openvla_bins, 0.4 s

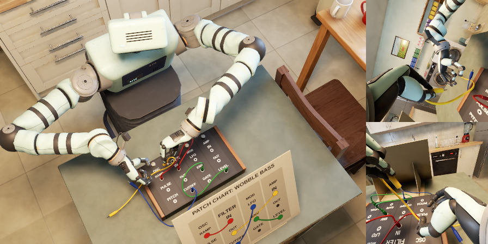R -106 164 1352, 76 6 65, 17 94 -29, 15, tips 14 20 90, 14 59 92, 5 37 62. L -49 120 1271, -16 83 54, 85 -16 50, 0, tips 12 -32 105, 13 -47 106, 6 -37 55. Base. Camera 1414, -2 -45 -89

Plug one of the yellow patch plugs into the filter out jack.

128 129 130 128 127 130 49 128 128 128 128 128 128 128 128 128 154 142 152 139 164 83 0 128 128 128 128 128 128 128 128 128 128 128 128
